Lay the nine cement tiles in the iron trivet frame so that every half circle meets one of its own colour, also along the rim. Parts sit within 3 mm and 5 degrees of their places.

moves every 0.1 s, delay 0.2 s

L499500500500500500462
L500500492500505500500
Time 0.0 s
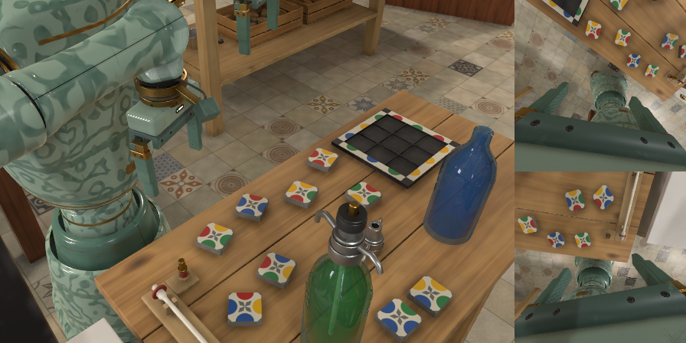C541 R468616388500600501456501410110e424565330 L501600462501600500455500411110e512556534

L502499480500512500500
R499499500 L504501465500520500500
L506504450500528500500
L506508442500533500500
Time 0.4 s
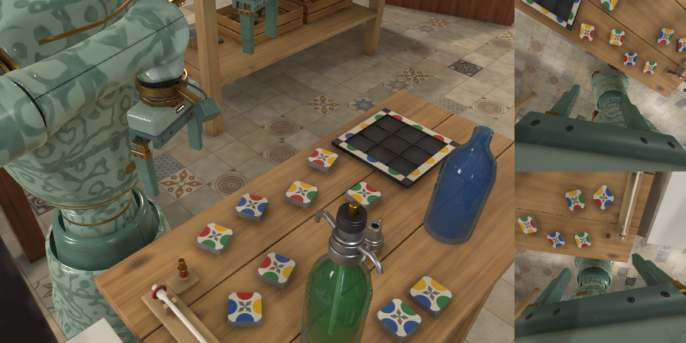C541 R468616388500600501456501410110e424565330 L501600456500600500444500417072e514556529

L506512440500535500500
L506517441499533500500e508528439
L506523442499533499500e505535441
R500500500 L506528444499532499500e500539445
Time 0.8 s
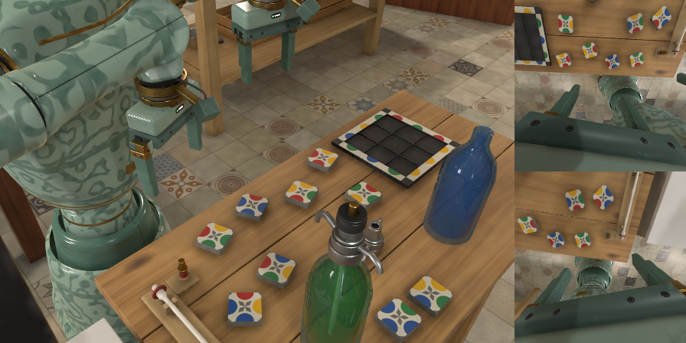C541 R468616388500600501456501410110e424565330 L504604431499600501412500453072e520560504

L505531448499530499500
L505537451499528500500
L506542453499526500500
L505546458499524499500
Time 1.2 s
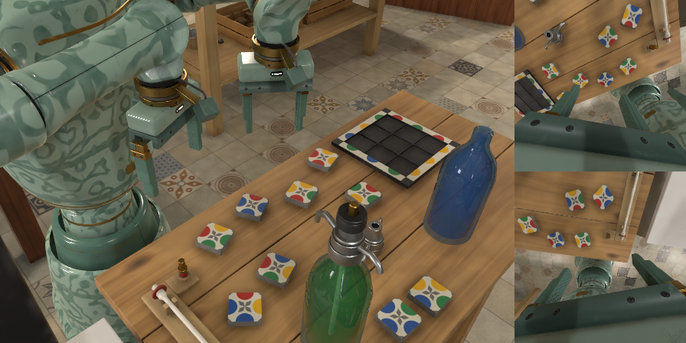C541 R468616388500600501456501410110e424565330 L506617407499600501400500498072e520576480

L504550463499522499500
L503553469499518499500
L503556475499514499500
L502555482498510499500
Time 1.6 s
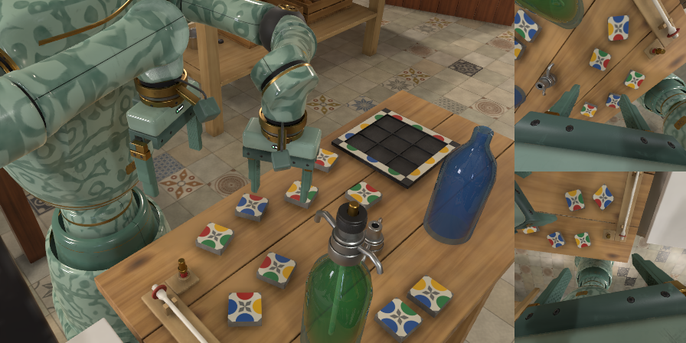C541 R468616388500600501456501410110e424565330 L507638389499600501405498532072e512595462

L501551489498507499500
L501540495499504499500
L501528498
L501515499
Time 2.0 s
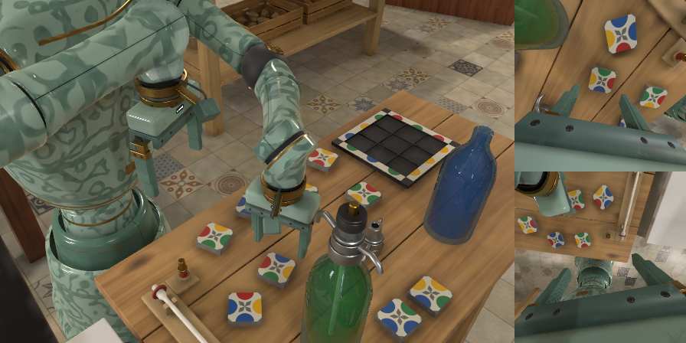C541 R468616388500600501456501410110e424565330 L508661382499600500411499545072e503610455

L500506500
hold
hold
hold
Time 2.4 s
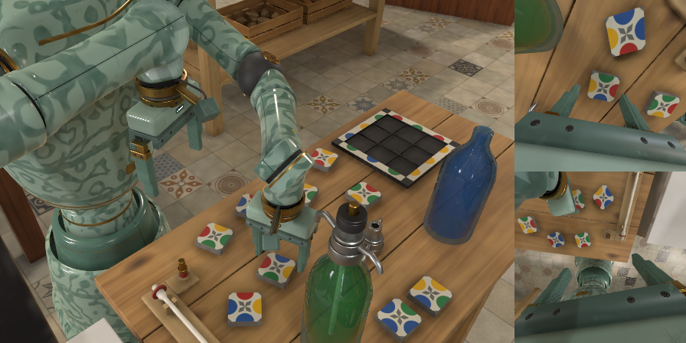C541 R468616388500600501456501410110e424565330 L508667382500600500411500546072e501614455

hold
hold
L500498501
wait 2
L499501500
L496507499
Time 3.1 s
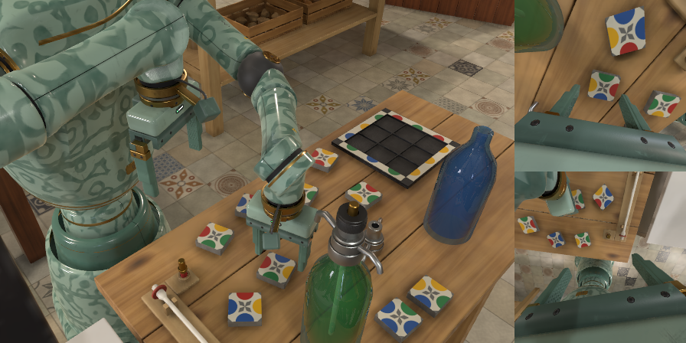C541 R468616388500600501456501410110e424565330 L508666382500600500411500546072e501614455

L494514499499501500500
L495516500
L498513500
L500508500
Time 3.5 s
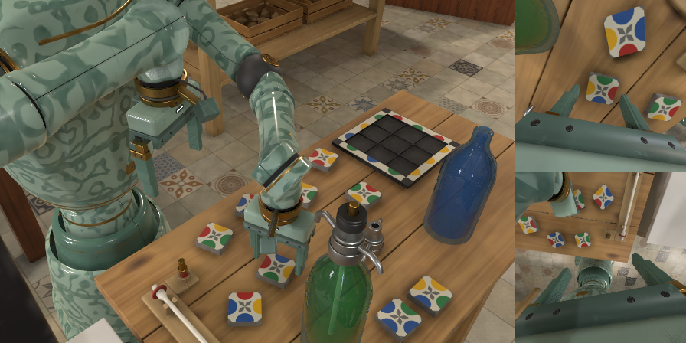C541 R468616388500600501456501410110e424565330 L507670382500600499411500546072e500616455

L500504500
hold
hold
L499499501500500500473
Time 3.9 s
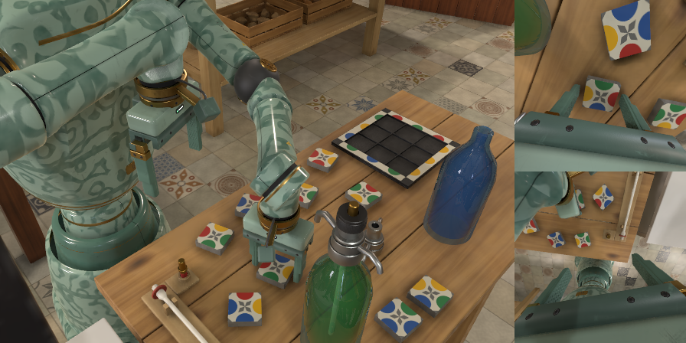C541 R468616388500600501456501410110e424565330 L507674381500600499411500546072e499618455

hold
hold
L500500500
hold
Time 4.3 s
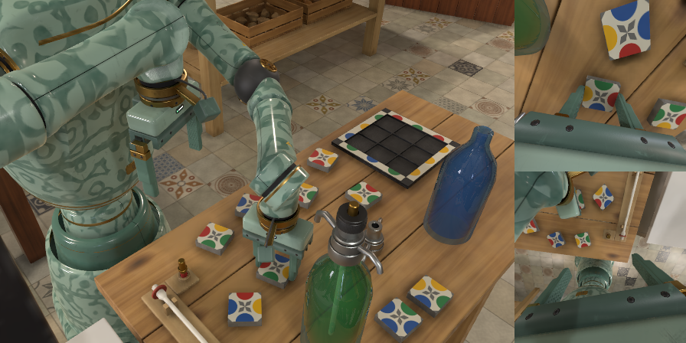C541 R468616388500600501456501410110e424565330 L506674382500600499411500546055e499618455

hold
L501488502500499500500
L503476506501496500500
L510471519501486500500
L519472532500476500500
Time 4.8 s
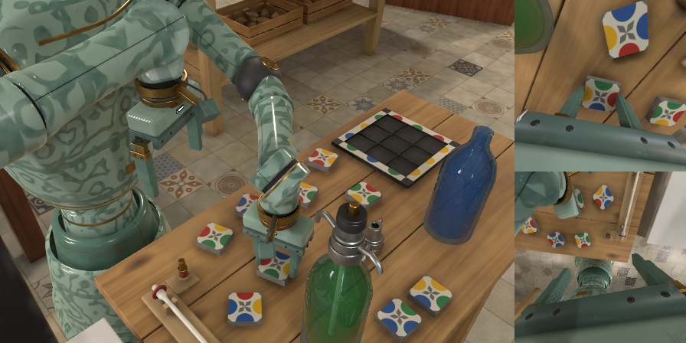C541 R468617388500600501456501410110e424565330 L507672382500600499411500546055e500618455

L526482543500468500500
L529492548501464501500
L530497551501462501500e523499548
L531498551500462500500
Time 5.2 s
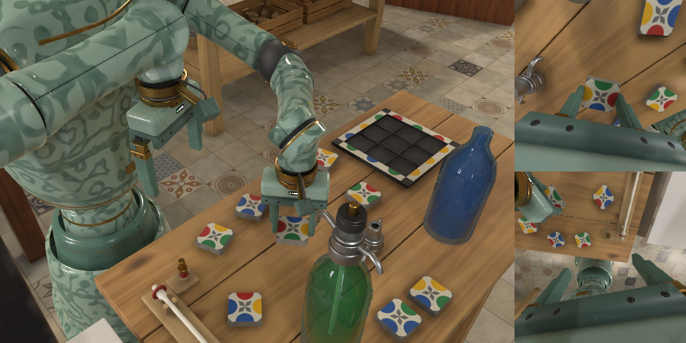C541 R468616388500600501456501410110e424565330 L516661397500600499400501508055e511614468

L530499551500462500500
L531500551501461500500
L531500551501461500500
L530499550500463500500
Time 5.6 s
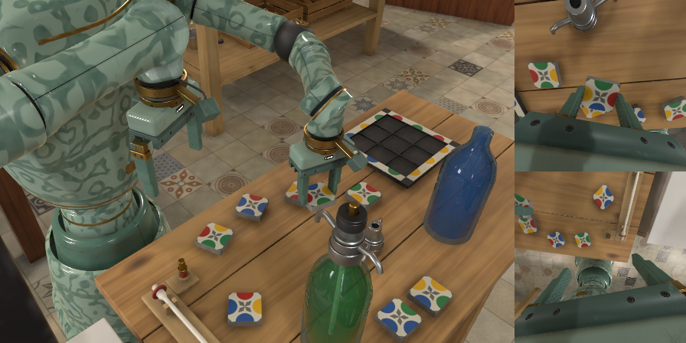C541 R468616388500600501456501410110e424565330 L530661419500600499412500452055e520613489

L530499550500463500500
L530499550500462500500e500495540
L530499550500462500500e498496537
L530499549500463500500
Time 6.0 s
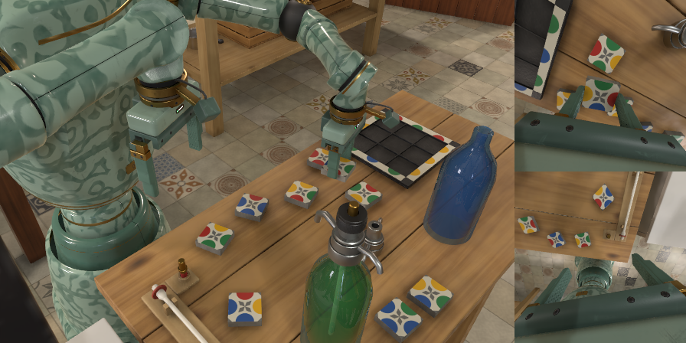C541 R468616388500600501456501410110e424565330 L544661440500600500453500412055e523609509

L530499549500463500500
L530499549501463500500
L530499550501462499500
L530499548500463499500
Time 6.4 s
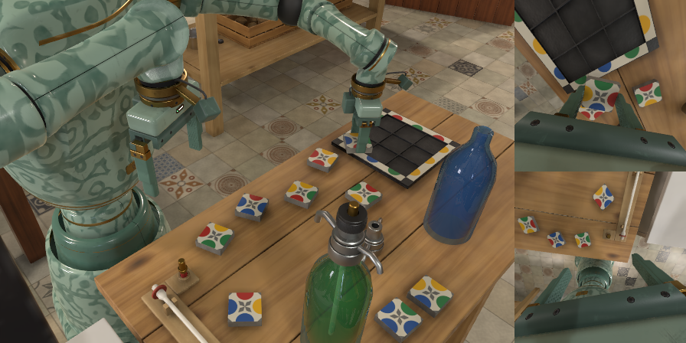C541 R468616388500600501456501410110e424565330 L558661462500600499509499400055e521607524

L527503543500468499500
L522507535500474499500
L513511523501483499500
L505511510500492500500
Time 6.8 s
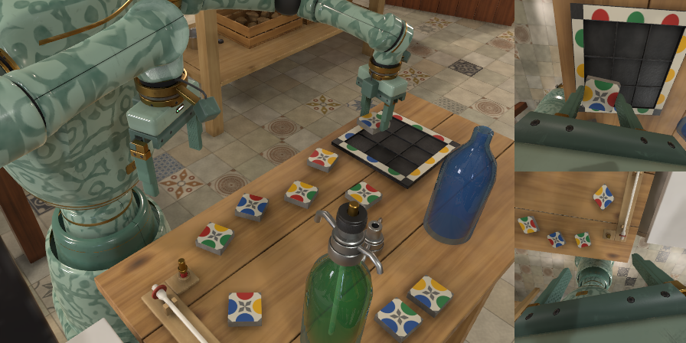C541 R468616388500600501456501410110e424565330 L571662482500600500557500418055e519604534

L501507503
hold
hold
hold
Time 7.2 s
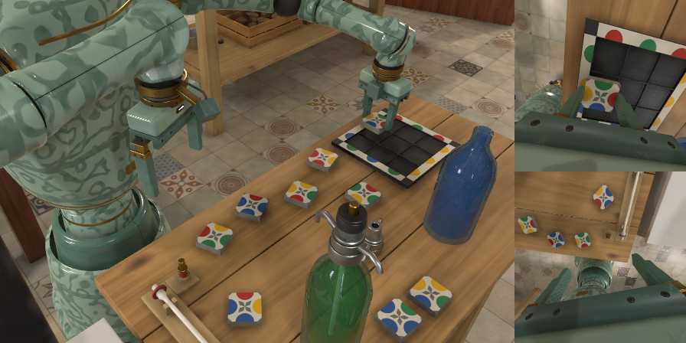C541 R468616388500600501456501410110e424565330 L573666486500600500567500425055e518606535

hold
hold
L499499499
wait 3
L501504500
L502509500500499500500
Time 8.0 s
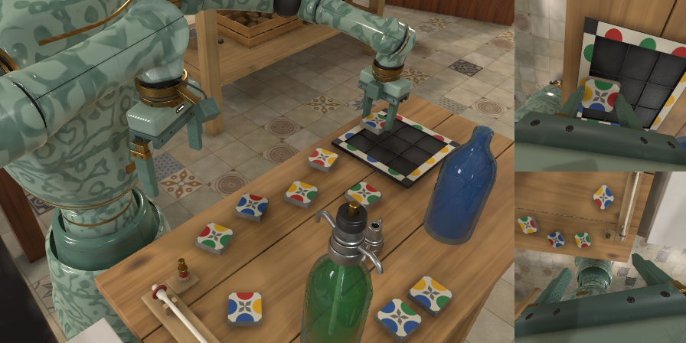C541 R468616388500600501456501410110e424565330 L573666486500600500566500425055e518606535

L501510500
L500509500
L500507501
L500506501
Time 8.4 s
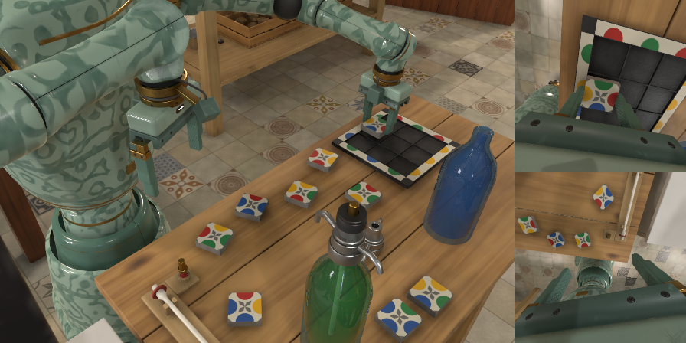C541 R468616388500600501456501410110e424565330 L574670486500600500567500426055e518607534

L499503500
L499502500500500500517
hold
hold
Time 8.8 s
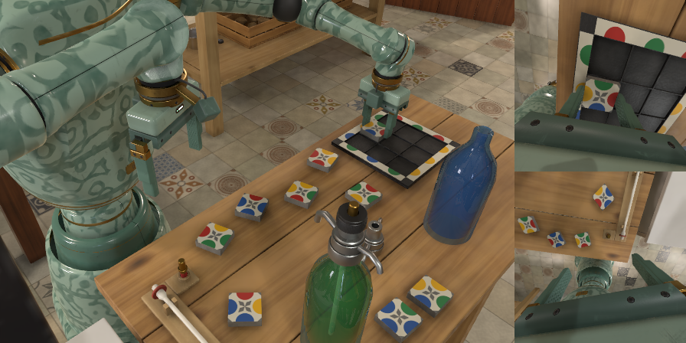C541 R468616388500600501456501410110e424565330 L574673486500600500567500426055e518608533

hold
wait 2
L499487501501500500500
L498473501
L493460503
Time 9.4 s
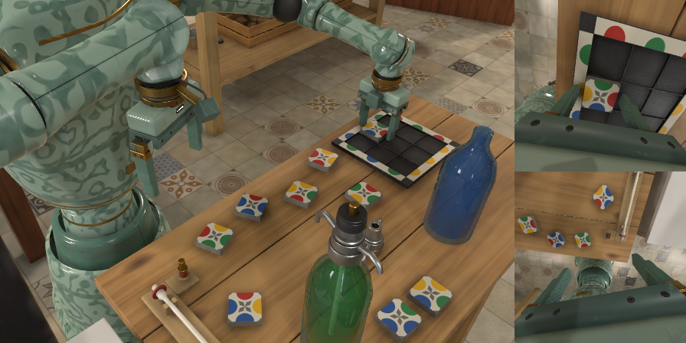C541 R468616388500600501456501410110e424565330 L574673486500600500567500426073e518608533

L488453505
L480453508
L473457511
L467467513
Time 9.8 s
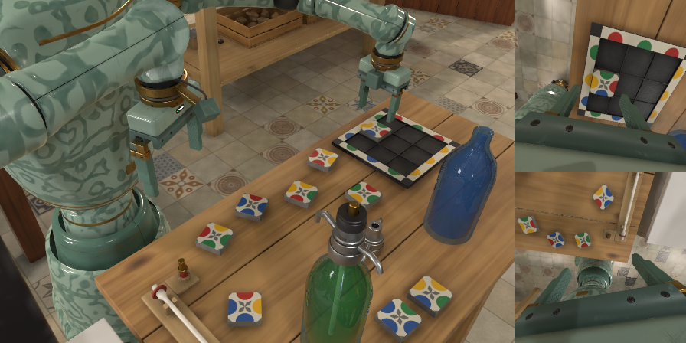C541 R468616388500600501456501410110e424565330 L571657487500600500567500426073e518602538

L465478514
L471490512
L480497508
L489500504
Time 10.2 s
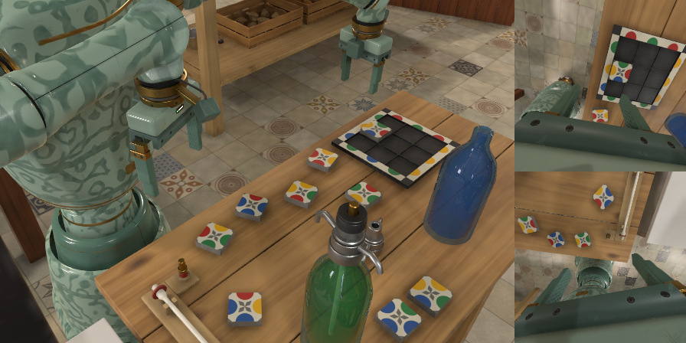C541 R468616388500600501456501410110e424565330 L558642493501600500567500426073e512594550

hold
hold
hold
hold
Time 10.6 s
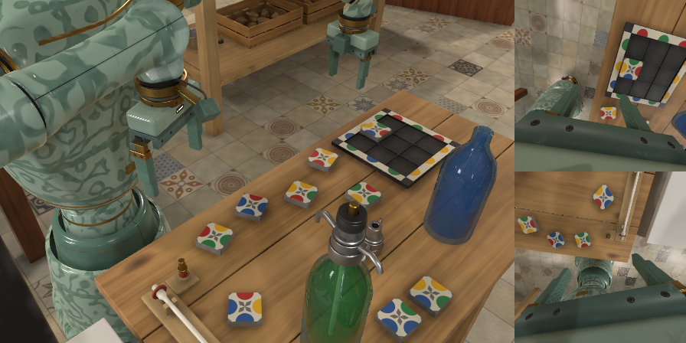C541 R468616388500600501456501410110e424565330 L553642495500600500567500426073e509594554

hold
B500501494
B501503484
B501505472
B502507462
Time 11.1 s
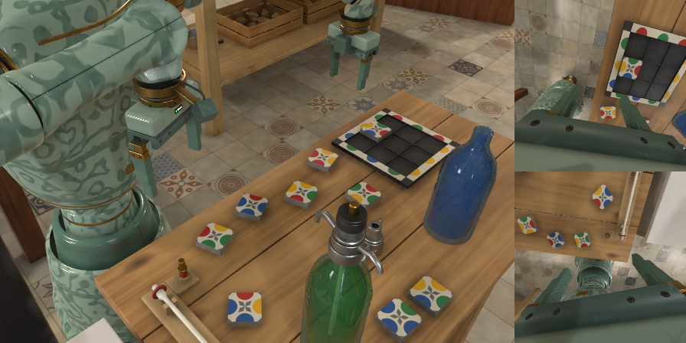C541 R467616387500600501454501411110e424565330 L554642493500600500566500425073e510594553

B502509452
B503511443
B503512436
B504513430
